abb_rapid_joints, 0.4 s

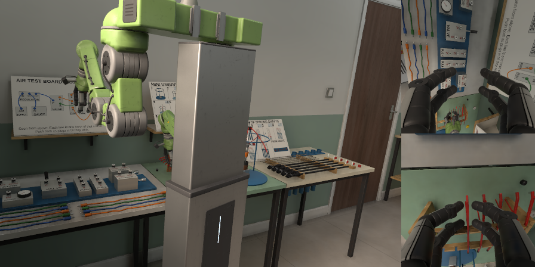R joints 13 2 16 87 123 125 135, 475 -350 106, 2 -24 -97, 96 -25 8, 12, tips 18 -14 147, 18 14 146, -18 14 146, -18 -14 146. L joints -10 -7 85 59 115 154 -65, 555 114 420, 37 -7 -93, 91 -16 37, 40, tips 18 28 147, 18 -28 146, -18 -28 147, -18 28 146. Torso joints 755. Base. Camera -749 704 639, 68 -70 -22, -70 -71 7
T_ROB_R: MoveAbsJ [13.4,2.1,16.5,86.7,122.8,125.0,134.9], vmax, fine, tool0;
T_ROB_R: g_MoveTo 12.2;
T_ROB_R: Set_thumb [18.4,-14.3,146.8];
T_ROB_R: Set_index [18.4,13.9,146.1];
T_ROB_R: Set_middle [-18.4,13.9,146.4];
T_ROB_R: Set_ring [-18.4,-14.5,146.2];
T_ROB_L: MoveAbsJ [-9.9,-7.2,85.3,58.9,115.1,153.7,-65.1], vmax, fine, tool0;
T_ROB_L: g_MoveTo 39.9;
T_ROB_L: Set_thumb [18.2,28.1,146.6];
T_ROB_L: Set_index [18.4,-27.8,146.3];
T_ROB_L: Set_middle [-18.4,-27.7,146.6];
T_ROB_L: Set_ring [-18.4,27.8,146.3];
Set_torso [755.3];
Set_base [0.0,0.0,0.0];

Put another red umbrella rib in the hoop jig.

T_ROB_R: MoveAbsJ [13.4,2.0,16.5,86.8,122.8,124.9,134.9], vmax, fine, tool0;
T_ROB_R: g_MoveTo 3.0;
T_ROB_R: Set_thumb [18.4,-9.3,146.8];
T_ROB_R: Set_index [18.4,9.9,146.1];
T_ROB_R: Set_middle [-18.4,8.9,146.4];
T_ROB_R: Set_ring [-18.4,-10.5,146.2];
T_ROB_L: Set_thumb [18.2,27.9,146.5];
T_ROB_L: Set_index [18.4,-27.9,146.3];
T_ROB_L: Set_middle [-18.4,-27.9,146.6];
T_ROB_L: Set_ring [-18.4,27.9,146.2];
Set_base [-0.2,-0.2,0.0];
